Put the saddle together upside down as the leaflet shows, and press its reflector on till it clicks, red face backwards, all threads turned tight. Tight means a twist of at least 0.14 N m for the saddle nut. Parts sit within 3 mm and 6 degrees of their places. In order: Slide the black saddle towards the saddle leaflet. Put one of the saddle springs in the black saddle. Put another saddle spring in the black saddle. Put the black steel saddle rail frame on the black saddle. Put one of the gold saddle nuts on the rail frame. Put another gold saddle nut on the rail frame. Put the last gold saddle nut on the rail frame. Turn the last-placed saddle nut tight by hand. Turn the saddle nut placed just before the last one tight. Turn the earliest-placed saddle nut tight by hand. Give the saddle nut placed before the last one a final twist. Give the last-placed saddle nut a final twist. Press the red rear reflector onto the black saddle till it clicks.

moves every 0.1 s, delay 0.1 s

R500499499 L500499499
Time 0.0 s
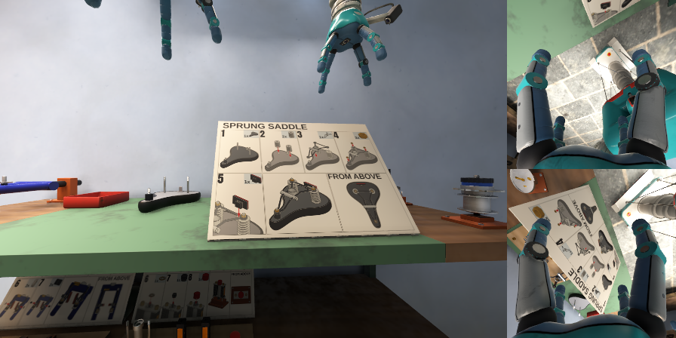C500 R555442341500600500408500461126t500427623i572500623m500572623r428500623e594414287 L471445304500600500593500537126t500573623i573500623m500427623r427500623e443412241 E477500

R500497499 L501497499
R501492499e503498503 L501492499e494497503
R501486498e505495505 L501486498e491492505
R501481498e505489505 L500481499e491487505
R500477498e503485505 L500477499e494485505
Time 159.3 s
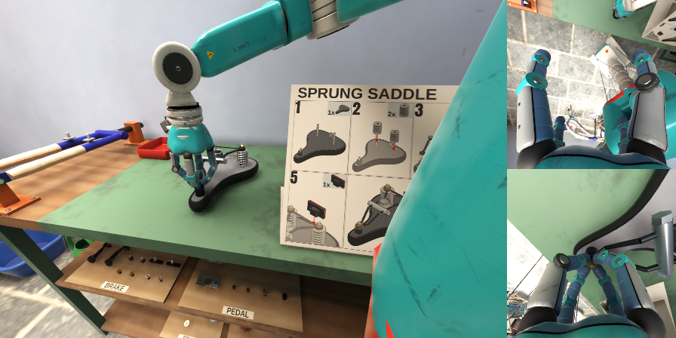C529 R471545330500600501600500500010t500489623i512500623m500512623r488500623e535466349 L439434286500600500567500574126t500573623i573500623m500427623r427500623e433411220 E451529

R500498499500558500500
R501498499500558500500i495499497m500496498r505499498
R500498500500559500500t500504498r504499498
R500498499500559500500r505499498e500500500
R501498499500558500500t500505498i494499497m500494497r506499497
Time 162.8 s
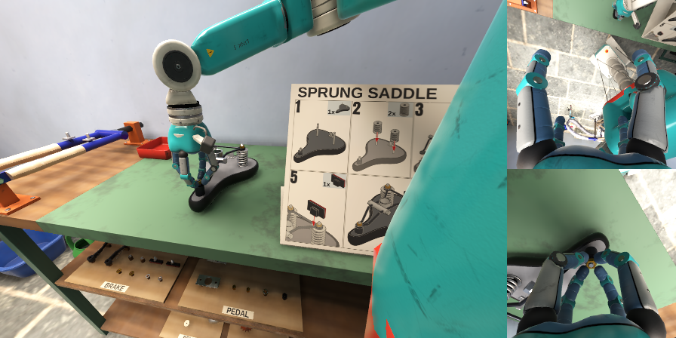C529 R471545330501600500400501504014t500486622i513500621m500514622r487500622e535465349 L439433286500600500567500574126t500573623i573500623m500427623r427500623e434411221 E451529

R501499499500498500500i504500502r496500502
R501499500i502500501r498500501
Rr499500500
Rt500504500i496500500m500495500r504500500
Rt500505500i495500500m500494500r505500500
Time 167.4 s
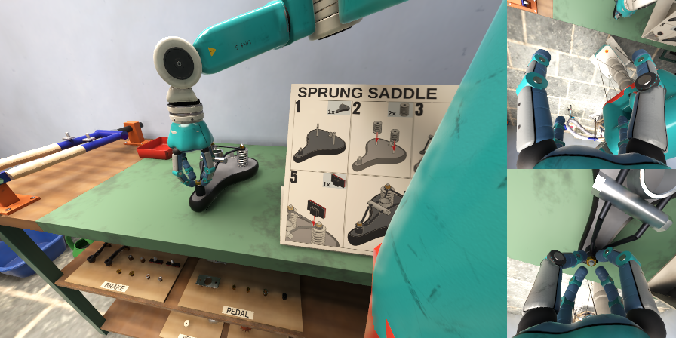C529 R471544330500600500590500456022t500483623i518500623m500518624r482500623e537466349 L439433286500600500567500574126t500573623i573500623m500427623r427500623e434411221 E451529

R500498500500441500500
R500498500500441501500
R501499499500441501500
R501499499500440501500
R501499499501440500500e499497500
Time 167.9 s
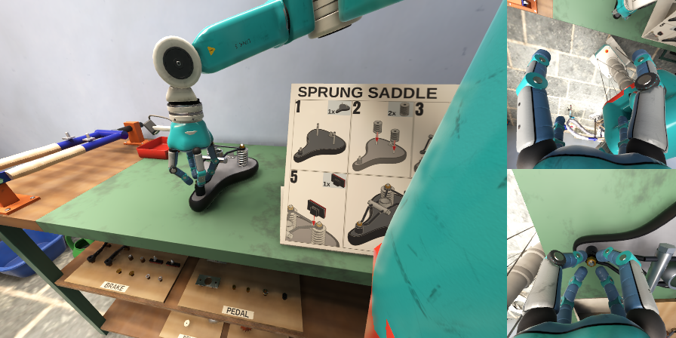C529 R471544330500600500579500561022t500483623i518500623m500518624r482500623e536465349 L439433286500600500567500574126t500573623i573500623m500427623r427500623e434411221 E451529

R501498500501441500500
R500498499500441501500
R500499500500441501500
R501500500500441500500
R501500500500441500500m500498499e498499500
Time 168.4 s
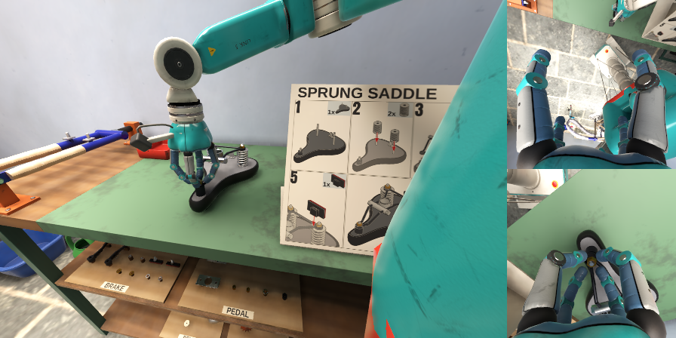C529 R471544330500600500479500598022t500483623i518500623m500518624r482500623e536465349 L439433286500600500567500574126t500573623i573500623m500427623r427500623e433411221 E451529

R500500499500440500500t500503499i494500498m500493497r505500498
R500500499501440501500t500501500i498500500m500498500r502500500
R501501499501441501500t500503499i496500498m500496498r504500498
R501500499500445500500t500503499i495500498m500495498r505500498
R501499499500465500500t500500501i501500501m500502501r499500501
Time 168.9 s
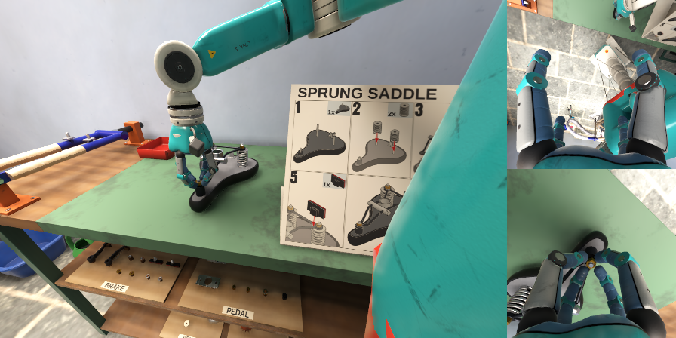C529 R471545330500600501403500524016t500484622i515500622m500514622r485500622e536465349 L439433286500600500567500574126t500573623i573500623m500427623r427500623e433411221 E451529

R501499500
R501499500500498500500t500498501m500505502r497500502
Rm500502501
hold
Rt500504500i496500500m500495500r504500500
Rt500505500i495500500m500494500r505500500
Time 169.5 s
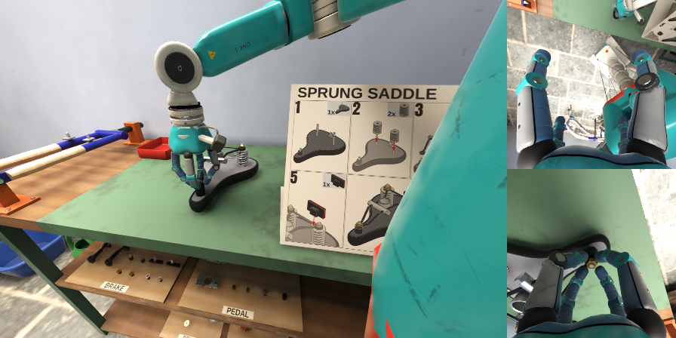C529 R471545330500600500400500492019t500484623i515500623m500516624r484500623e536466349 L439433286500600500567500574126t500573623i573500623m500427623r427500623e433411221 E451529

Rt500505500i495500500m500494500r505500500
Rt500505500i499500500m500494500r505500500
Rt500502498i495500497m500495497r504500498
Rt500505497i491500495m500492495r507500496
R500500499500504500500e498498500
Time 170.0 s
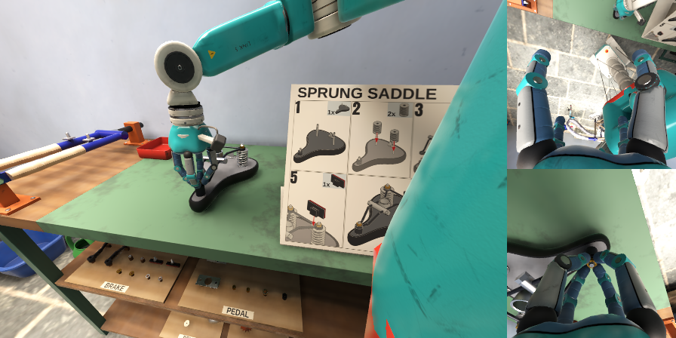C529 R471545330500600500400500493010t500488624i513500623m500512624r488500624e536466349 L439433286500600500567500574126t500573623i573500623m500427623r427500623e433411221 E451529

R501499499500525500500i493500496e499497500
R501499499500546500500t500504498i493500497
R501499500500556500500
R501498500499558500500
R501499499499558500500
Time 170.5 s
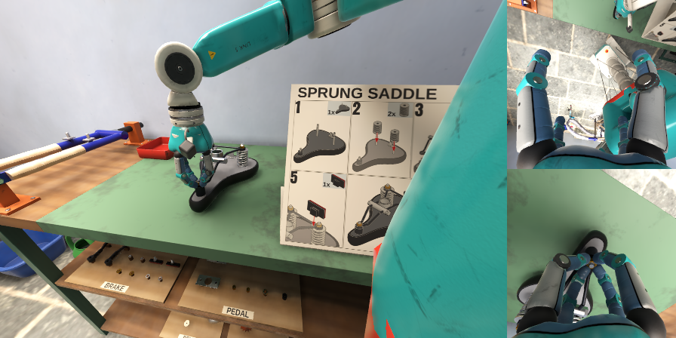C529 R471545330500600500418500558010t500488623i512500623m500511623r488500623e536465349 L439433286500600500567500574126t500573623i573500623m500427623r427500623e433411221 E451529

R501499499500558499500e499499500
R501499499500558499500
R501499499500559500500
R501499500500559500500
R501499500499558500500
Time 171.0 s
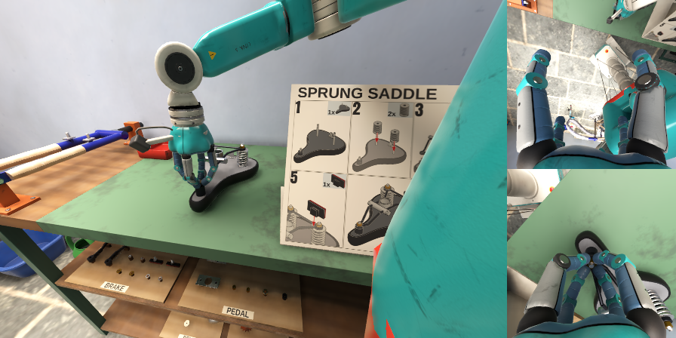C529 R471545330500600501515499599010t500488623i512500623m500511623r488500623e536466349 L439433286500600500567500574126t500573623i573500623m500427623r427500623e433411220 E451529

R501498499499558500500e499498500
R501499499500558499500
R500499499500558499500
R501499499500559500500t500505497i494499497m500494497r506499497
R501499500500559500500
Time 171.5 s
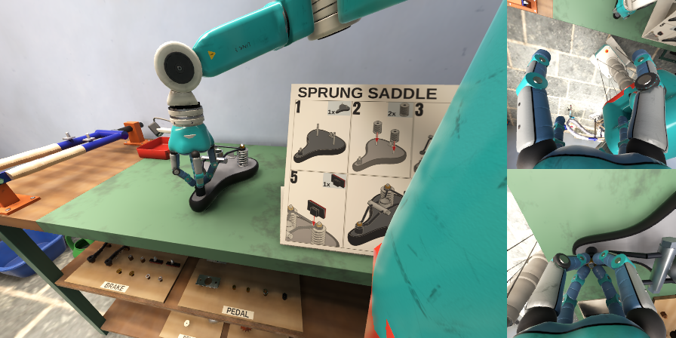C529 R471545330500600500595500532010t500488623i512500623m500511623r488500623e536466349 L439433286500600500567500574126t500573623i573500623m500427623r427500623e434411221 E451529

R501499500500558500500
R501499499500558500500e500500500
R500498500499558500500
R501498500499558500500
R501498499500559499500
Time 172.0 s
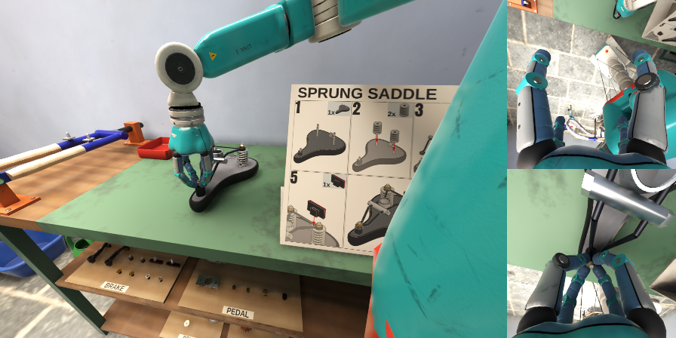C529 R471545330500600500572500430010t500488623i511500623m500512623r488500623e537467349 L439433286500600500567500574126t500573623i573500623m500427623r427500623e433411221 E451529

R500499499500559499500
R500499500500558500500e499498500
R501498499500558500500
R501498499500555500500t500503499i496499499m500495498r505499498
R500498500499539500500t500501499i499500499m500498499r502500499
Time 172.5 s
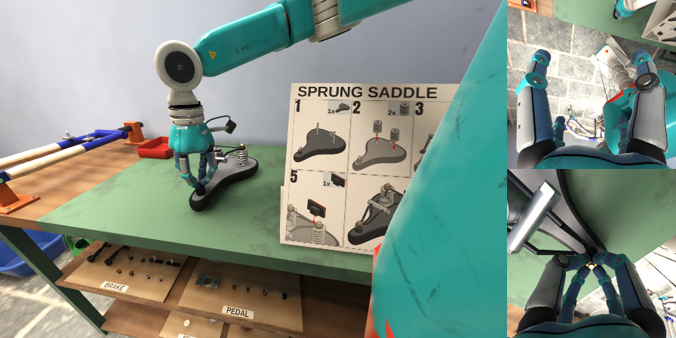C529 R471545330500600501471501404010t500488623i511500623m500512623r488500623e537467349 L439433286500600500567500574126t500573623i573500623m500427623r427500623e434411221 E451529

R500498500500518500500t500499500i501500500m500501500r499500500
R500498500500485500500t500498500i502500500m500502500r498500500
R501497499500455500500t500497500i503500500m500503500r496500500
R501496499500443501500t500496500i503500500m500504500r496500500
R501496499501441501500t500497500m500504500
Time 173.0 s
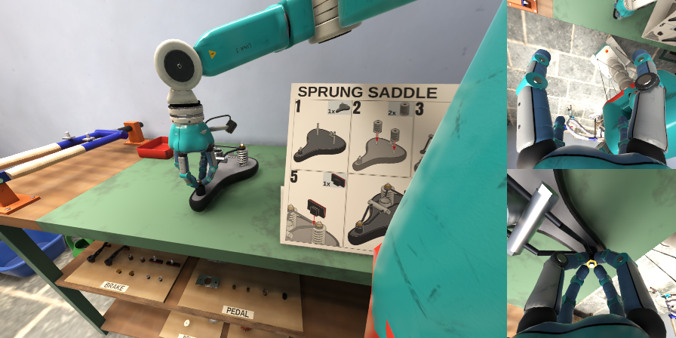C529 R471544330500600500488500401016t500486623i515500623m500515623r486500623e537467349 L439433286500600500567500574126t500573623i573500623m500427623r427500623e434411221 E451529

R501497499501441501500t500498500i502500500r497500500e499494500
R500497500500441500500t500499500i502500500
R500498500500440500500t500499500
R501499499500440501500
R501499499501441501500
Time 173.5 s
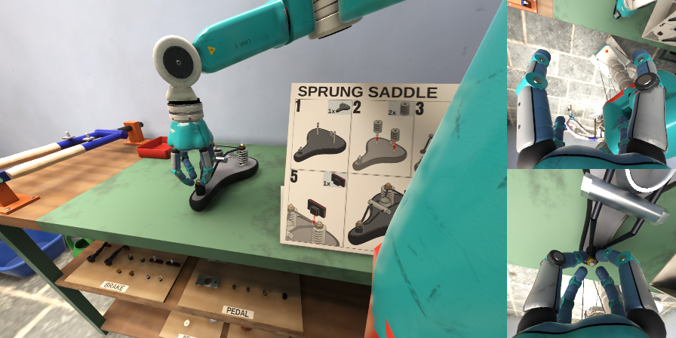C529 R471544330500600500584500446022t500483623i518500623m500518623r482500623e537466349 L439433286500600500567500574126t500573623i573500623m500427623r427500623e434411221 E451529

R501498500501441501500
R500498499500441500500
R500499499500441500500e497497499
R501499499500440501500
R501498500500440501500
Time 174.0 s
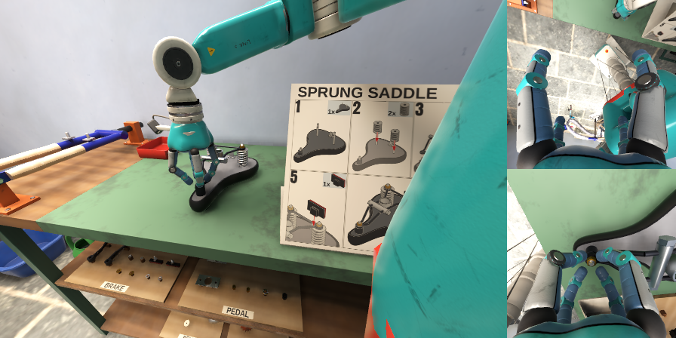C529 R471544330500600500585500552022t500482623i518500623m500518623r482500623e536466349 L439433286500600500567500574126t500573623i573500623m500427623r427500623e434412221 E451529

R501499500501441501500
R501499500501441501500
R501499499500441500500
R500499499500441500500e498498500
R500499499500441501500
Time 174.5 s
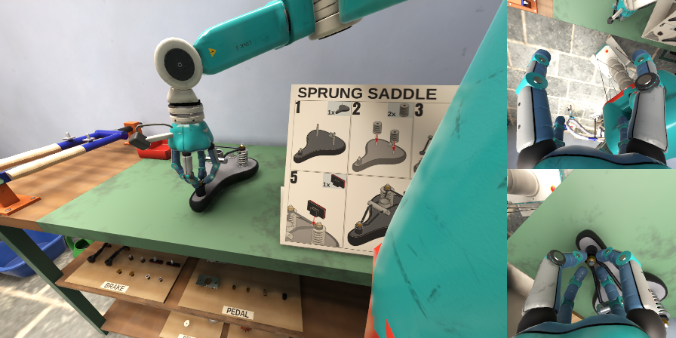C529 R471544330500600500490500600022t500482623i518500623m500518623r482500623e537466349 L439433286500600500567500574126t500573623i573500623m500427623r427500623e433411220 E451529

R501500499500440501500i499500499m500499499
R501500500501440500500t500503499i494500498m500494498r505500498
R500500500501441500500t500502500i498500500m500498500r502500500
R500500499500441501500t500502499i496500498m500496498r504500498e498498500
R501501499500445501500t500500501i501500501m500501501r500500501
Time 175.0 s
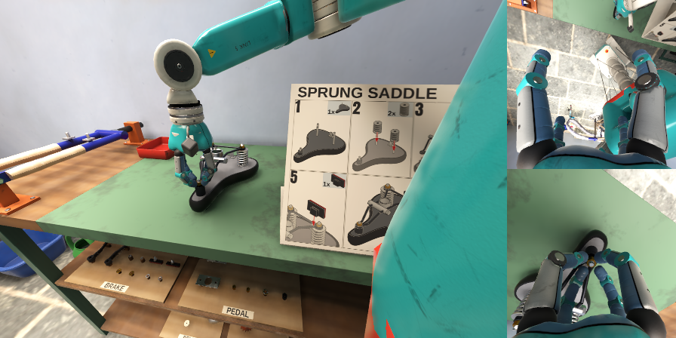C529 R471545330500600500406500534017t500484622i515500622m500515623r484500622e536466349 L439433286500600500567500574126t500573623i573500623m500427623r427500623e434411221 E451529

R501500500500465500500
hold
hold
Rr499500501
Rt500504500i496500500m500496500r503500501
Rt500505500i495500500m500495500r504500500
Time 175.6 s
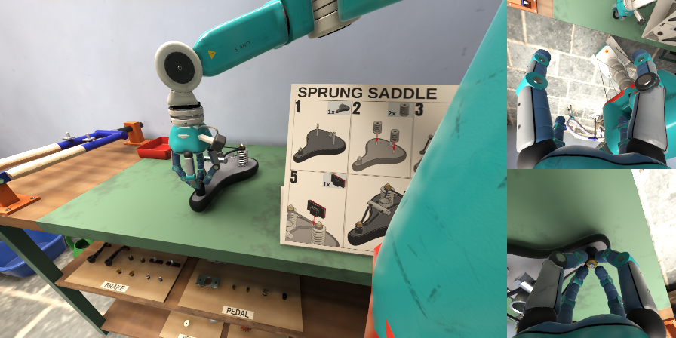C529 R471545331500600500400500493018t500484623i516500623m500516623r485500623e536465349 L439433286500600500567500574126t500573623i573500623m500427623r427500623e434411221 E451529

Rt500505500i495500500m500494500r505500500
Rt500504500i499500500m500494500r506500500
Rt500502499i496500498m500497498r502500499
Rt500506496i491500495m500492495r507500496
R501500499500504500500
R501499499500524500500t500504498i493500497m500494497r505500497
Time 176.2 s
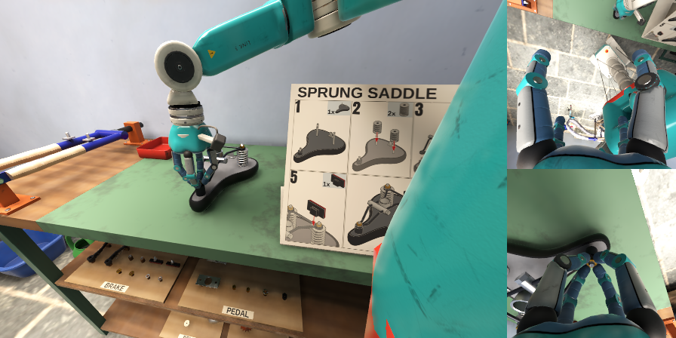C529 R471545331500600500400500493010t500488624i513500623m500512624r488500623e536465349 L439433286500600500567500574126t500573623i573500623m500427623r427500623e434411221 E451529

R501499499500546500500
R501499499500556500500
R501499499500558500500t500505498r506500497e499499500
R501499499500558500500i493500497m500493496
R500499499499558500500
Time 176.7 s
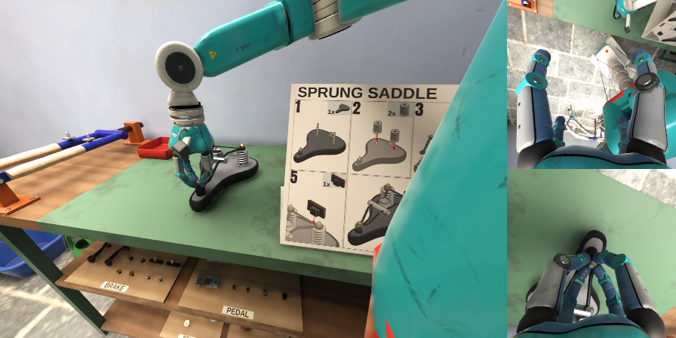C529 R471545330500600500425500566010t500488623i512500623m500512623r489500623e536465349 L439433286500600500567500574126t500573623i573500623m500427623r427500623e434411221 E451529

R501499499499558500500
R501499499500559499500m500493497
R500499499500559499500
R500499499500558500500e500500500
R501499499500558500500
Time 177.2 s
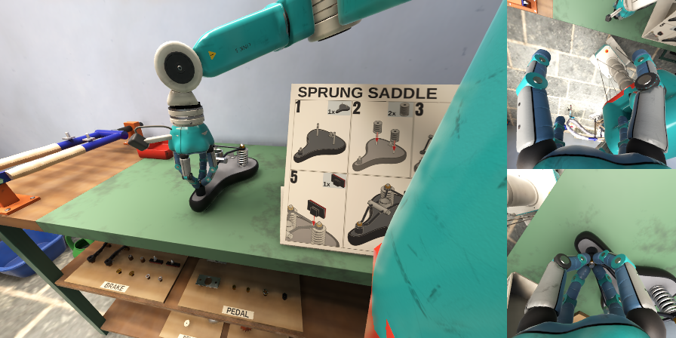C529 R471545330500600501525499597010t500489623i512500623m500512623r488500623e536467349 L439433286500600500567500574126t500573623i573500623m500427623r427500623e434411221 E451529

R501499499499558500500
R500499499499558500500
R501499499500558500500e499498500
R501499499500559500500
R501499499499559500500
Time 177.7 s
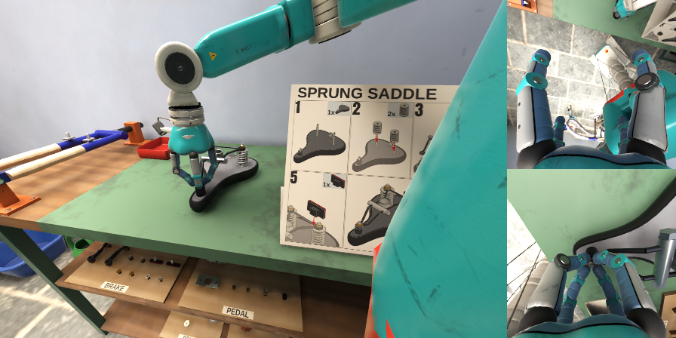C529 R471545330500600501598500522010t500488624i512500623m500512623r488500623e536467349 L439433286500600500567500574126t500573623i573500623m500427623r427500623e433411221 E451529

R501499500499558500500
R500499500500558499500
R501499499500558499500
R501499499500558500500
R501499499499559500500e500500500
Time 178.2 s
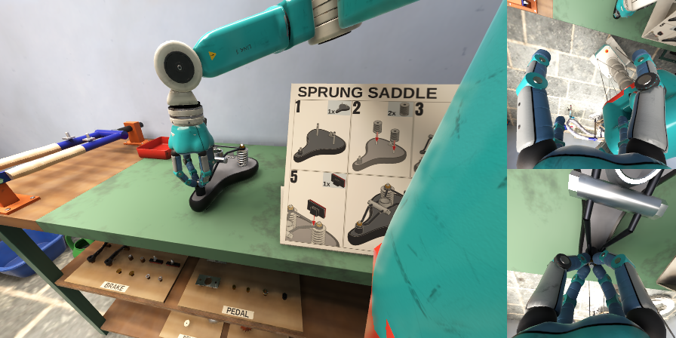C529 R471545330500600501564500423010t500488624i512500623m500512623r488500623e537468349 L439433286500600500567500574126t500573623i573500623m500427623r427500623e434411221 E451529

R501499499499559500500
R501499499500558500500
R501499499500555499500t500504498i495500498m500494498r504500498
R501499499499540500500t500501499i498500499m500498499r502500499
R501499499499518500500t500499500i501500500m500501500r499500500
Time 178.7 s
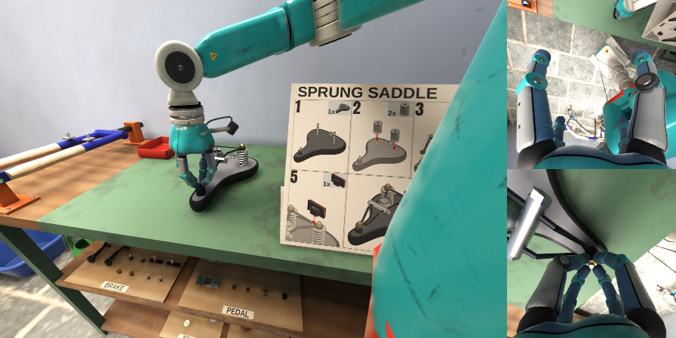C529 R471545330500600501462501408010t500489623i512500624m500512623r488500623e537469349 L439433286500600500567500574126t500573623i573500623m500427623r427500623e434411221 E451529

R501498499500485500500t500498500i502500500m500502500r498500500
R501497499501456500500t500496500i503500500m500503500r497500500e499494500
R500496500501444501500t500495500i504500500m500504500r496500500
R500496500500442501500i504500500m500504500r495500500
R501497499500442500500r497500500
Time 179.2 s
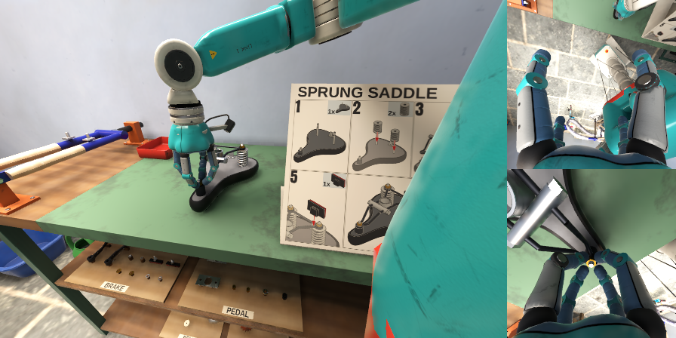C529 R471544330500600501498501400017t500485623i515500624m500515624r485500623e537468349 L439433286500600500567500574126t500573623i573500623m500427623r427500623e434411221 E451529

R501497500500442500500
R500498499500442501500
R500498499501442501500e500497500
R501499499501442501500
R500499500500442501500
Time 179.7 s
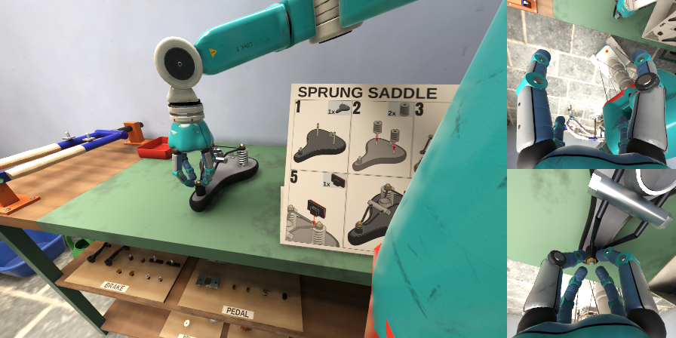C529 R471544330500600500588500453022t500482623i518500624m500518624r482500623e537467349 L439433286500600500567500574126t500573623i573500623m500427623r427500623e434411221 E451529

R501499500500442500500
R501498500501442500500e499496500
R500498499501442501500
R500498499500442501500
R501499500500442500500
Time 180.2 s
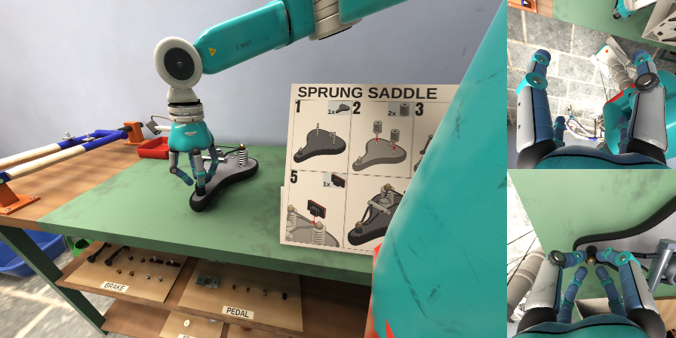C529 R471544330500600500582500557022t500482623i518500624m500518624r482500623e537466349 L439433286500600500567500574126t500573623i573500623m500427623r427500623e434411221 E451529

R501499500501442500500
R500499499501441501500e499497500
R500498499500441501500
R501499500500442500500
R501500500500442500500t500501499i498500499m500498499
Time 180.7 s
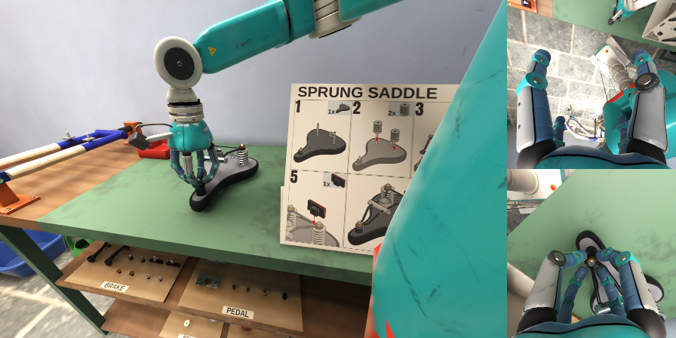C529 R471544330500600500486500599022t500482623i518500624m500518624r482500623e536465349 L439433286500600500567500574126t500573623i573500623m500427623r427500623e434411221 E451529

R501501499500442501500r502500500
R501501499501442501500t500501500
R501501499501442500500i499500500e499497500
R500500499501446500500
R500499500500466500500
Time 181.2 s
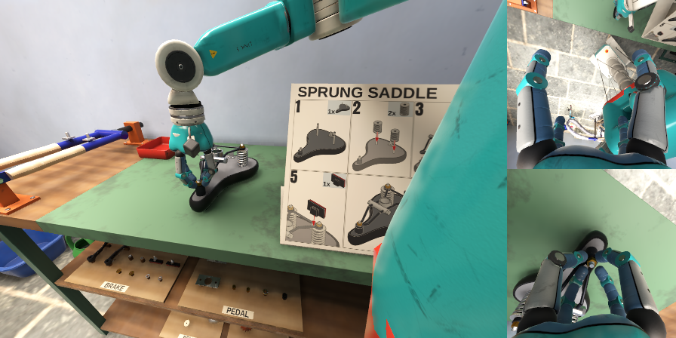C529 R472545330500600500406500533019t500483623i516500623m500516623r484500623e536466349 L439433286500600500567500574126t500573623i573500623m500427623r427500623e434411221 E451529

R501499500500488500500
hold
hold
Rt500505500i495500500m500496500r504500500
hold
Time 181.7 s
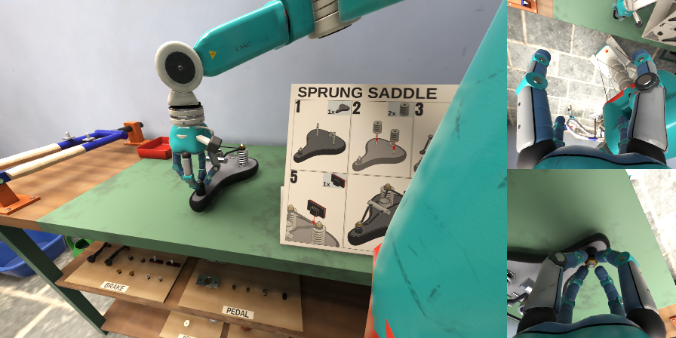C529 R471545330500600500400500504019t500484623i516500623m500516623r484500623e536465349 L439433286500600500567500574126t500573623i573500623m500427623r427500623e434411221 E451529

Rt500505500i495500500m500496500r505500500
R500499499t500505500i494500500m500495500r505500500
Rt500501499i498500499m500499499r501500499
Rt500505497i493500496m500494497r506500497
R500500499500513500500i492500495m500493496r507500496
R501499500499537500500i493500496m500494497
